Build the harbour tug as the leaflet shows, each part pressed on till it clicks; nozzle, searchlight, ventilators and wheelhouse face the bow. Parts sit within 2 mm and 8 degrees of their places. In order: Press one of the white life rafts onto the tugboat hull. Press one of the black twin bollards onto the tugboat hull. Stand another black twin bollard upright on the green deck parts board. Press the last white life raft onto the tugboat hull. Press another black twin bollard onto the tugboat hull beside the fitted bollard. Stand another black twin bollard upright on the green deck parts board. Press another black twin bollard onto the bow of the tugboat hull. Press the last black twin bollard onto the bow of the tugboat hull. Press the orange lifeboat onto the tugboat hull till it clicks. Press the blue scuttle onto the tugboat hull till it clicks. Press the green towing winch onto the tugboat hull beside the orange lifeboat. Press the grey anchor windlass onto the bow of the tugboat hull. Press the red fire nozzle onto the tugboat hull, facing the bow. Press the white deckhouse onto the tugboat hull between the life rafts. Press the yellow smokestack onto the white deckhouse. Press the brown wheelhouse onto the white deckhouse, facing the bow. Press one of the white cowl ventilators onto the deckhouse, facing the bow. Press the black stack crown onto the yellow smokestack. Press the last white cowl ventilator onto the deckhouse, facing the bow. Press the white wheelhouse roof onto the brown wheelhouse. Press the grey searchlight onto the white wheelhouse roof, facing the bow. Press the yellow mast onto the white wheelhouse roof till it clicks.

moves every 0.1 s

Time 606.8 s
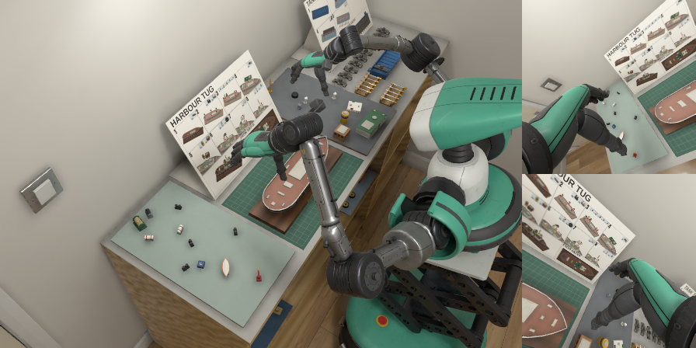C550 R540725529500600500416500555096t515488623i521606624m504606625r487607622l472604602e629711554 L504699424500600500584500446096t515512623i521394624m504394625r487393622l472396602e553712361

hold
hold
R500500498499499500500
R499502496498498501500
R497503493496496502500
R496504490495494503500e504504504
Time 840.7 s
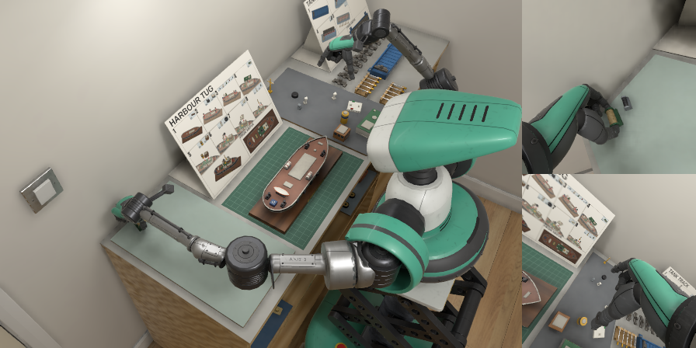C550 R563723547500600500416500555072t515488623i515605624m506544574r491540566l479539560e646732537 L411777437501600500565500424019t515478624i515431625m506456571r490460563l479460556e496724373

Lm500500497r500500497l500500498
Lt502478494m500500497l500500498
L502494500m500500497r500500497l500500498e500493497
L504486500m500500497l500499498
L514477503500499500500m500500497r500499497l500499498
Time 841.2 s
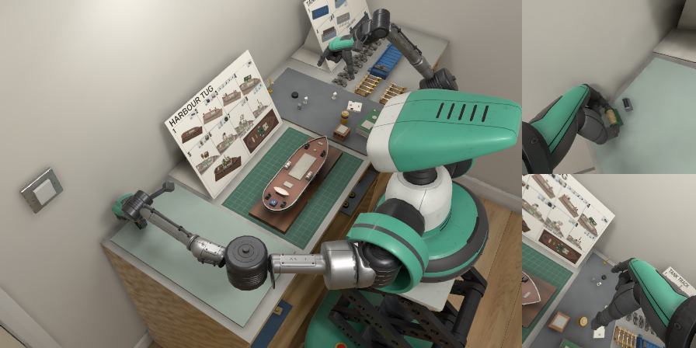C550 R563723547500600500416500555072t515488623i515606624m506544574r491540566l479539560e646732537 L412774437501600500566500425019t515478624i515431625m506456566r491460559l479460553e496722372

L530473508500498500500
L545471511500497500500m500500497l500499498
L556474514500496500500m500499498r499499498
L562479515500496500500e508481470
L564483516500496499500
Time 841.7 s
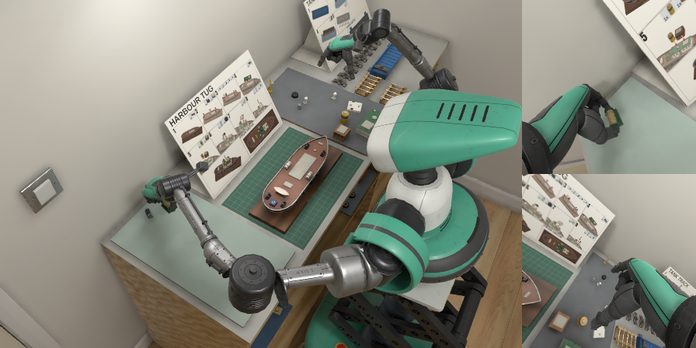C550 R563723547500600500416500555072t515488623i515606624m506544574r491540566l479539560e646732537 L437762443500600501570501429020t515478624i514431625m506455563r490458556l478458551e499712355

L565486516500496499500
L565488517500495499500
L565490517499495499500
L565491517499495499500e501488503
L566493517499495499500e499485508
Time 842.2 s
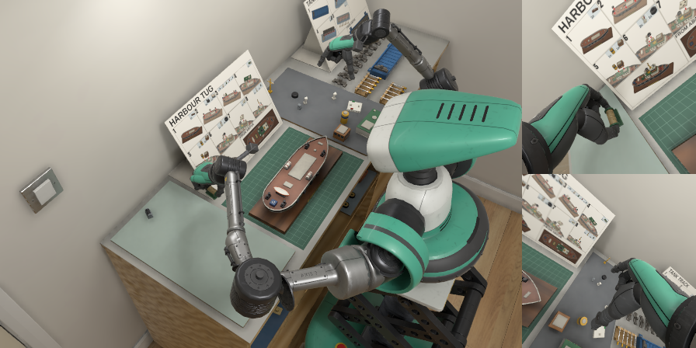C550 R563723547500600500416500555072t515488623i515606624m506544574r491540566l479539560e646732537 L470757452500600501576500435020t515478624i514431625m506455563r490458556l478458551e501707350

L566495517500495499500t501478494r500499500
L566497517500495499500
L565498517499495499500
L565501516499496499500e497486533
L565504516500496500500e499484540
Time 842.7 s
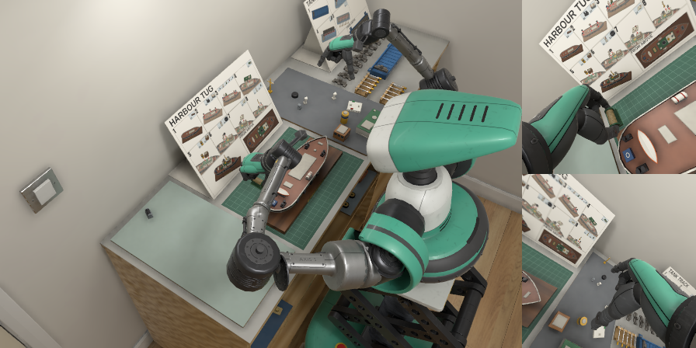C550 R563723547500600500416500555072t515488623i515606624m506544574r491540566l479539560e646732537 L500756460500600501581500442020t515478624i514431625m506455563r490457556l478458551e500701362

L559506515500497500500
L550509513500497499500
L536513509
L522514505
L511510502500499500500
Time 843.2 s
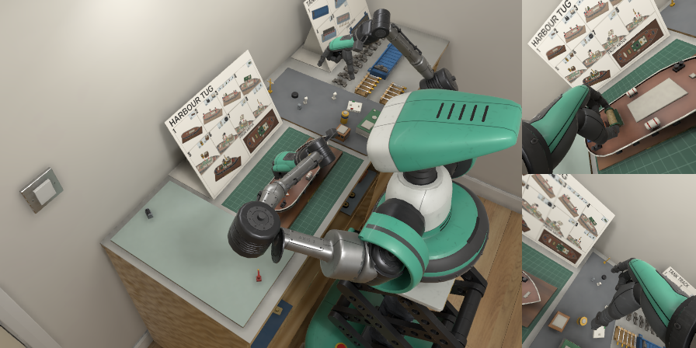C550 R563723547500600500416500555072t515488623i515606624m506544574r491540566l479539560e646732537 L523762466500600501584500445020t515478624i514431625m506455563r490457556l478458551e500698379

hold
hold
hold
L500500500
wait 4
Lt500478494i504522494
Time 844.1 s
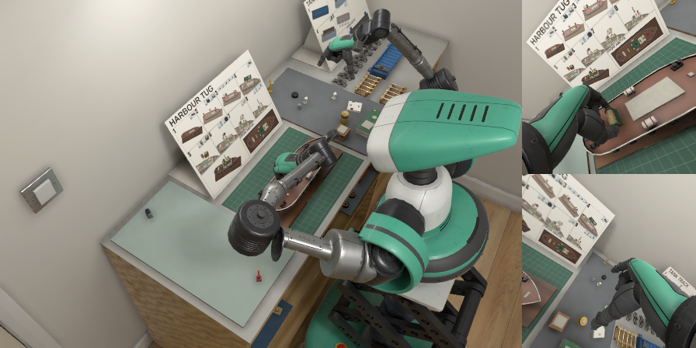C550 R563723547500600500416500555072t515488623i515606624m506544574r491540566l479539560e646732537 L523762466500600501584500446020t515478624i515431625m506455563r490457556l478458551e500698380

hold
hold
hold
hold
Lt504478494
